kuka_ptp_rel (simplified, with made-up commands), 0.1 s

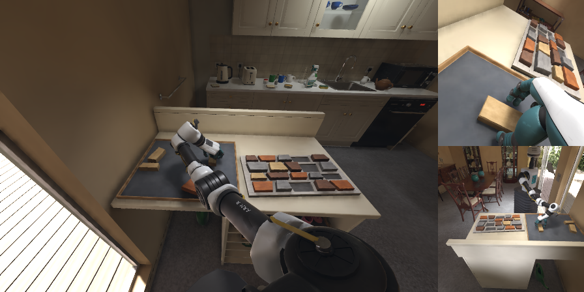R joints 57 7 40 -34 -106 121, 579 -414 921, 16 -13 -98, -64 -77 0, 53, tips 15 13 124, 23 81 125, 6 81 126, -10 40 66, -21 39 60. Torso joints 348. Base. Head -38 36. Camera 80 -57 1463, 62 -50 -61, -61 -79 2

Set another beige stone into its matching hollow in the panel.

PTP_REL {A1 0.00, A2 0.01, A3 -0.51, A4 0.08, A5 0.43, A6 0.29}
GRIP(53.6)
